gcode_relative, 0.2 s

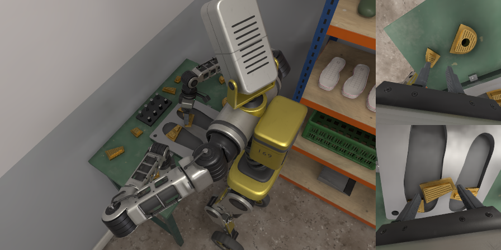R 358 -81 67, -2 22 -98, -37 90 21, 84. L 266 222 63, 1 0 -100, 74 -67 0, 36. Base. Camera -154 539 1169, 36 -43 -83, -83 -55 -8

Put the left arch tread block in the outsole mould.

T1 G91 G1 X-0.2 Y2.0 Z-8.6 A-0.4 B-0.1 C0.0 S81.2
